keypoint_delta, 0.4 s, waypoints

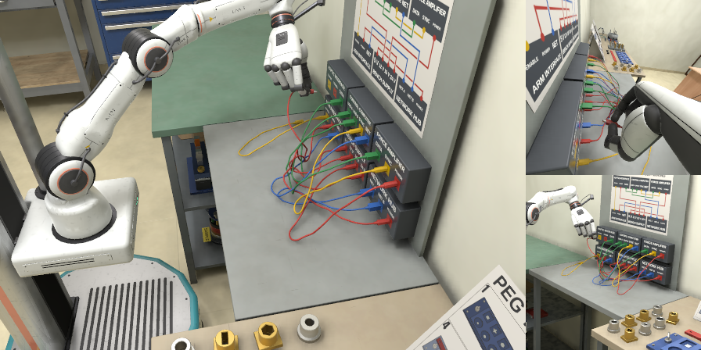R 108 603 1125, 35 93 -12, -25 -3 -97, 0, tips 24 53 154, 26 78 157, 9 64 88, -14 61 79, -32 59 72. Base. Camera 775, -2 62 78, 100 3 0

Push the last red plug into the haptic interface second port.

R507507492508497515517494505t503522488i505480487m500500500r500500500l501500500
